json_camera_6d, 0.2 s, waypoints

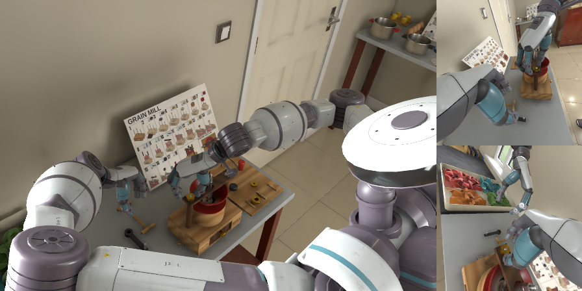R -97 150 1345, -14 75 65, -99 -12 -8, 37, tips 17 29 153, 34 86 155, 9 87 154. L -252 172 1279, 19 79 58, -27 61 -74, 56, tips 21 -20 153, 30 -97 155, 5 -96 155. Base. Camera 1992, 11 -75 -65
{"right": {"position": [-0.097, 0.150, 1.345], "rotation": [-0.022, 0.656, -0.754, -0.990, -0.119, -0.075], "gripper": 0.037, "thumb": [0.017, 0.029, 0.153], "index": [0.034, 0.086, 0.155], "middle": [0.009, 0.087, 0.154]}, "left": {"position": [-0.252, 0.172, 1.279], "rotation": [0.943, 0.019, -0.333, -0.275, 0.608, -0.745], "gripper": 0.056, "thumb": [0.021, -0.020, 0.153], "index": [0.030, -0.097, 0.155], "middle": [0.005, -0.096, 0.155]}, "base": [0.000, 0.000, 0.000]}

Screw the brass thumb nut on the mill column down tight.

{"right": {"position": [-0.096, 0.153, 1.342], "rotation": [-0.021, 0.656, -0.755, -0.991, -0.116, -0.073], "gripper": 0.037, "thumb": [0.022, 0.030, 0.154], "index": [0.034, 0.086, 0.155], "middle": [0.009, 0.087, 0.154]}, "left": {"position": [-0.253, 0.173, 1.279], "rotation": [0.943, 0.018, -0.333, -0.275, 0.608, -0.745], "gripper": 0.056, "thumb": [0.021, -0.019, 0.153], "index": [0.030, -0.097, 0.155], "middle": [0.005, -0.097, 0.155]}, "base": [0.000, 0.000, 0.000]}
